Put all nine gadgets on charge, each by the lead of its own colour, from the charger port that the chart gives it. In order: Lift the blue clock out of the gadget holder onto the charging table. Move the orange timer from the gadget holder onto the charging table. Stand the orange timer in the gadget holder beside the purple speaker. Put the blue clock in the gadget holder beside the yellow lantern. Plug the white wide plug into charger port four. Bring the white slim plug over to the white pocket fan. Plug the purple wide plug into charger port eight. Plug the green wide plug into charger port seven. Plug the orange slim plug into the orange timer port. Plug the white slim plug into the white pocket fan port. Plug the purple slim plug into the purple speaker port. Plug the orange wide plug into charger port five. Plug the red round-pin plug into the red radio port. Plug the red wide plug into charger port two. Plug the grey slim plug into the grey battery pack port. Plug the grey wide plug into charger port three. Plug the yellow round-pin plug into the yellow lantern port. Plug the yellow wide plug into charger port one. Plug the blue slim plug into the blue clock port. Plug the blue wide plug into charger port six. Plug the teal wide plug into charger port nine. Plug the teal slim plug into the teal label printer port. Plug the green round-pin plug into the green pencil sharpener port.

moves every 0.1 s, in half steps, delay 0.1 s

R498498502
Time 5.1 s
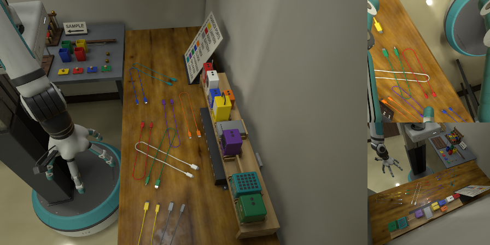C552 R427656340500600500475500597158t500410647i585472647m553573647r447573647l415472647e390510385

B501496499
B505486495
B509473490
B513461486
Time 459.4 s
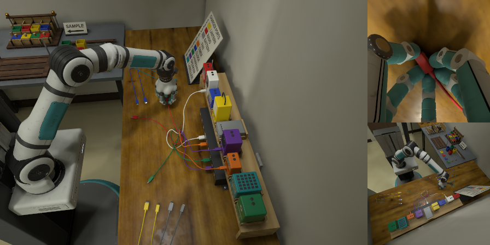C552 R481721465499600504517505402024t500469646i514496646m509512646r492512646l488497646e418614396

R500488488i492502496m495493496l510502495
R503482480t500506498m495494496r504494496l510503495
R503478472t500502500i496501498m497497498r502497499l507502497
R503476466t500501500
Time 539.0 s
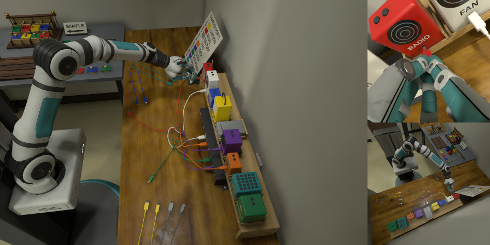C552 R513692478581558510442581492005t500491649i508498651m507509652r494510652l492498651e408610398

R504500500
R504504502
R502504502
R502502500
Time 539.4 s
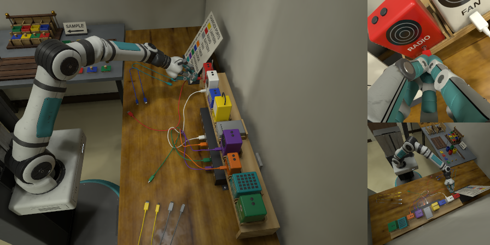C552 R514693479581558510442581492005t500491649i508498651m507509652r494510652l492498651e409611398

hold
hold
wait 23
R498498500t500511494i487504493m489486492r510485492l514504493
R500500500t500512494i485505493m488485491r511484491l515504493
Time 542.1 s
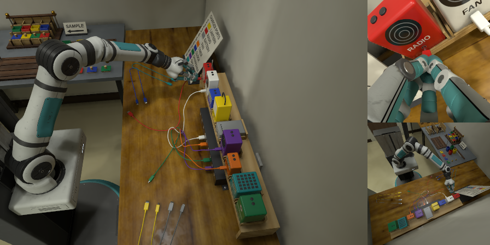C552 R514693479581558510442581492005t500491649i508498651m507509652r494510652l492498651e409611399

R502500500
R504498498
R504498498
R504498498
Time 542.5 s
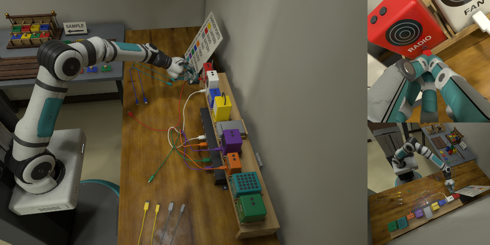C552 R515694479581558510442581492004t500490650i508497651m507508652r495509652l492498651e410612399

hold
hold
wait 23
R502498500
hold
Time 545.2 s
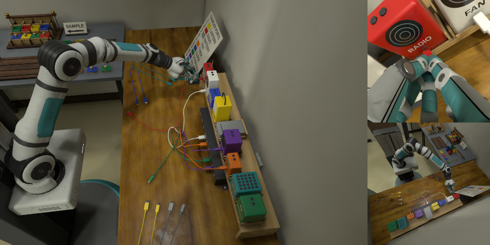C552 R515694479581558510442581492004t500490650i508497651m507508652r495509652l492498651e410612399

R502496496
hold
hold
hold
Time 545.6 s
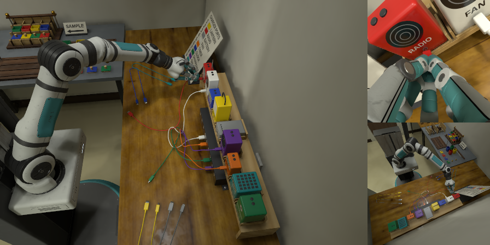C552 R515694479581558510442581492004t500491650i508497651m507508652r495509652l492498651e410612399

R502498498
R502500498
hold
R504498498
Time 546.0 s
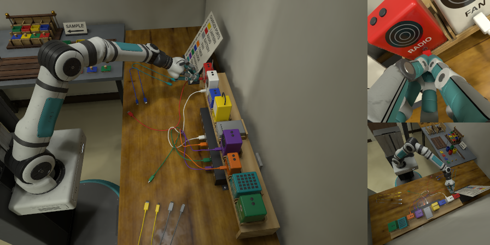C552 R515694479581558510442581492004t500491650i508497651m507508652r495509652l492498651e410612399

R504496498
R506496498
hold
hold
hold
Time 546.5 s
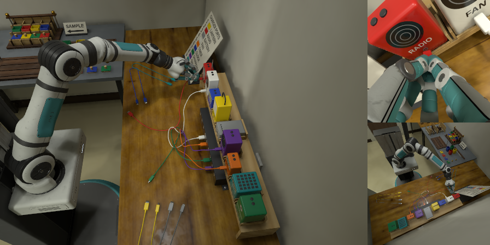C552 R516694479580558510442581492005t500491650i508498651m507508652r495509652l493498651e410612399

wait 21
R506498498
R508498498
R510496498
R512496498
R512498498
R514498500
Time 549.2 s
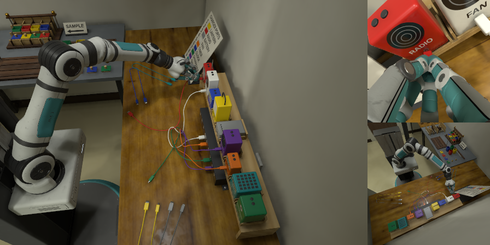C552 R516694480580559510442581492005t500491649i508498651m507509652r495510652l493499651e411612399

hold
hold
hold
hold
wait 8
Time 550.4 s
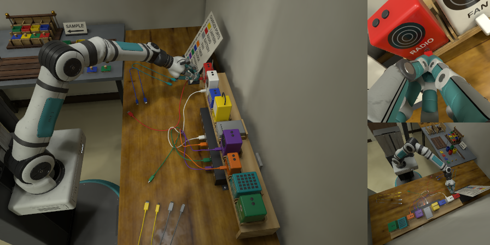C552 R516693480580559510442581492005t500491649i508498651m507509652r495510652l493499651e411613400

hold
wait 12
R508502496502500494500
R504504496502500490500
R504506496502500484500
